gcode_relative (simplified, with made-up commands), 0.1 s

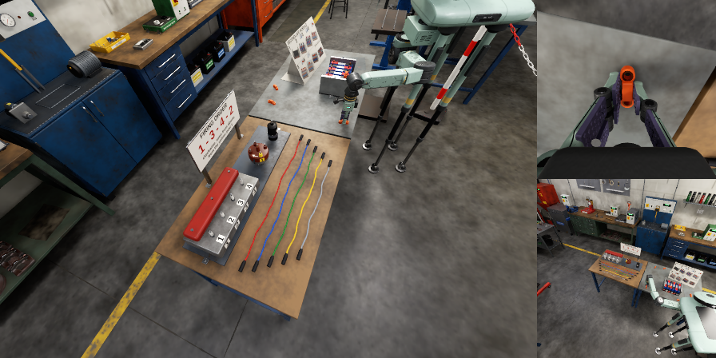R 601 427 23, 0 0 -100, 16 99 0, 16. Base. Camera 938 1493 947, 8 -57 -82, -100 -5 -7

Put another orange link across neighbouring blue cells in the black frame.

G91 G1 X0.1 Y-1.6 Z8.0 A0.0 B0.0 C-0.7 S7.8
